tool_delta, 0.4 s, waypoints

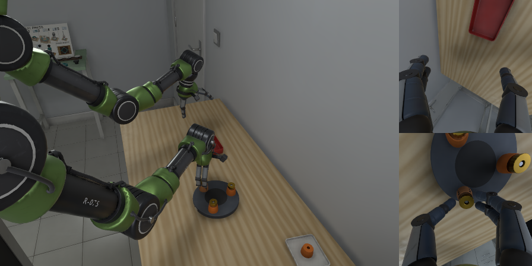R 1 750 747, -3 99 -12, -21 -12 -97, 35, tips 0 -27 145, 12 26 146, -12 25 147. L -25 622 1092, 32 88 35, -81 45 -38, 126, tips 0 75 145, 12 -74 147, -12 -74 147. Base. Camera 817, -1 58 82, 100 2 0

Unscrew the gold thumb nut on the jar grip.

R499500501500500496485t500507500i500492501m500493500 L500500500 B500500500
